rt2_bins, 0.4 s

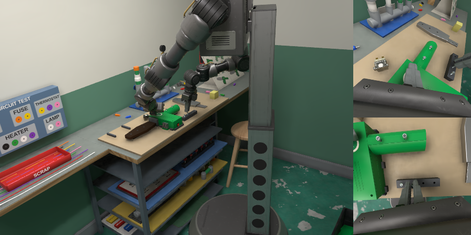R 313 -246 66, 22 -6 -97, -24 -97 1, 8. L 468 -184 79, 2 -80 -60, -100 -2 0, 0. Base. Camera -134 1411 797, 27 -87 -41, -96 -26 -8

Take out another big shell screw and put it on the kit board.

0 128 128 117 128 128 128 205 128 128 128 128 128 128 255 128 128 128
